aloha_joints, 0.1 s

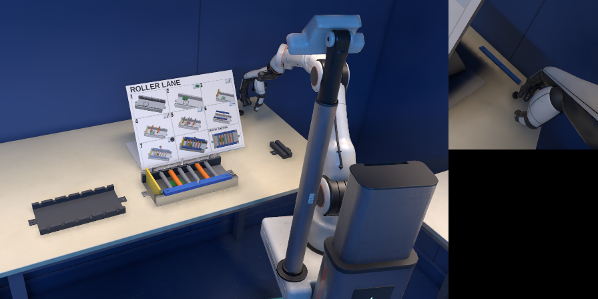R joints 0 32 79 15 47 -57, 781 88 72, -2 2 -100, 88 48 -1, 35, tips 21 38 176, 34 94 178, 9 94 178, -14 57 93, -31 55 85. Torso joints 421. Base. Camera -1006 612 1054, 81 -19 -55, -18 -98 7
[-0.001, 0.554, 1.374, 0.268, 0.818, -0.993, 0.25, 0.021, 0.038, 0.176, 0.034, 0.094, 0.178, 0.009, 0.094, 0.178, -0.014, 0.057, 0.093, -0.031, 0.055, 0.085, 0.421, 0.000, 0.000, 0.000]

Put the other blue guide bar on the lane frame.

[-0.036, 0.645, 1.249, 0.199, 0.791, -0.851, 0.25, 0.021, 0.038, 0.176, 0.033, 0.093, 0.178, 0.009, 0.094, 0.178, -0.014, 0.057, 0.093, -0.030, 0.055, 0.085, 0.421, 0.000, 0.000, 0.000]
